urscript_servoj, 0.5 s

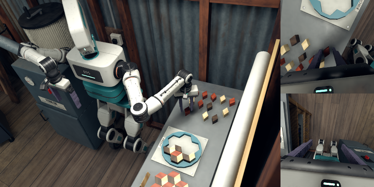R joints 134 3 -95 77 -47 97 -106, 370 42 1175, 0 0 -100, 0 -100 0, 128. L joints 90 36 84 124 -93 -95 50, 18 560 940, 0 0 -100, 49 -87 0, 46. Torso joints 344. Base. Camera 877 923 2073, -55 -43 -71, -47 87 -16
servoj([2.3326, 0.0586, -1.6656, 1.3434, -0.8182, 1.6964, -1.8439]) # right
rq_move(0) # right
servoj([1.5699, 0.6198, 1.4609, 2.1675, -1.6279, -1.6658, 0.8653]) # left
rq_move(164) # left
set_torso([0.344])
set_base([0.000, 0.000, 0.0000])

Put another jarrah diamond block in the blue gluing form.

servoj([1.5679, 0.6757, 1.4853, 2.1724, -1.6189, -1.6416, 0.8075]) # left
